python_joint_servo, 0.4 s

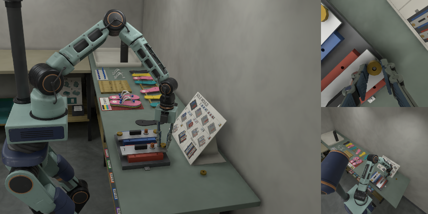R joints -26 51 -40 103 46 44 79, 526 -38 817, 0 -1 -100, 88 -47 0, 28. Torso joints 352. Base. Camera 137 -1208 1559, 27 87 -41, 96 -26 8
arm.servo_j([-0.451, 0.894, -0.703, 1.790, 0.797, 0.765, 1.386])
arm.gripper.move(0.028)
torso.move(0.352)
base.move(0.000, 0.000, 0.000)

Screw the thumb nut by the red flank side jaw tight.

arm.servo_j([-0.444, 0.888, -0.689, 1.786, 0.779, 0.762, 1.287])
arm.gripper.move(0.043)
